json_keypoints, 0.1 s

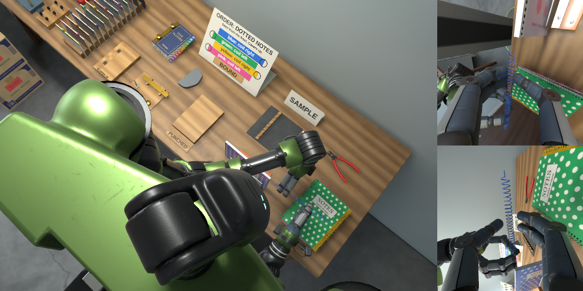R 370 -125 172, 97 3 -25, -24 -5 -97, 23, tips 0 -20 145, 12 20 146, -12 19 146. L 380 -32 170, -58 -8 -81, 81 -2 -58, 8, tips 0 13 145, 12 -13 146, -12 -12 146. Base. Camera 33 -53 1336, 26 23 -94, 65 -76 -1
{"right": {"points": [253.7, -127.7, 201.4, 375.2, -123.4, 192.7, 364.7, -125.7, 151.1], "thumb": [0.0, -20.4, 145.0], "index": [11.5, 20.0, 146.5], "middle": [-11.5, 19.3, 146.4]}, "left": {"points": [449.3, -22.7, 267.6, 391.2, -32.1, 162.1, 368.0, -31.5, 178.7], "thumb": [0.0, 13.2, 145.0], "index": [11.5, -12.7, 146.5], "middle": [-11.5, -12.1, 146.4]}, "base": [0.0, 0.0, 0.000]}

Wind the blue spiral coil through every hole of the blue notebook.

{"right": {"points": [253.6, -127.7, 201.3, 375.5, -123.3, 194.1, 364.4, -125.8, 149.7], "thumb": [0.0, -21.3, 145.1], "index": [11.5, 21.2, 146.5], "middle": [-11.5, 20.3, 146.3]}, "left": {"points": [449.4, -22.8, 267.6, 387.8, -32.1, 164.6, 371.5, -31.6, 176.2], "thumb": [0.0, 8.0, 143.1], "index": [11.5, -7.5, 144.2], "middle": [-11.5, -7.3, 144.5]}, "base": [-0.1, 0.0, 0.000]}
